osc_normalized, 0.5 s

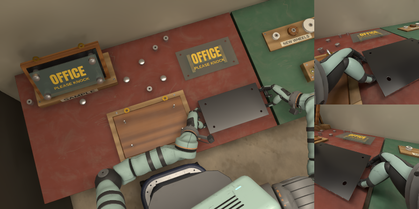R 377 -411 13, 0 64 -77, 100 -1 0, 29, tips 11 11 104, 12 68 105, 5 36 62. L 380 -159 13, 0 -64 -77, -100 1 0, 29, tips 11 -11 104, 12 -68 105, 5 -36 62. Base. Camera 235 101 1163, 21 -9 -97, -32 -95 2

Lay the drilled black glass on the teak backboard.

[-0.002, -0.010, 0.080, 0.000, 0.000, 0.000, 0.29, 0.007, -0.001, 0.000, 0.000, 0.000, 0.000, 0.000, 0.000, 0.000, 0.005, 0.007, 0.077, 0.000, 0.000, 0.000, 0.31, 0.006, -0.003, -0.001, 0.000, 0.000, 0.000, 0.000, 0.000, 0.000, 0.000, 0.000, 0.000]
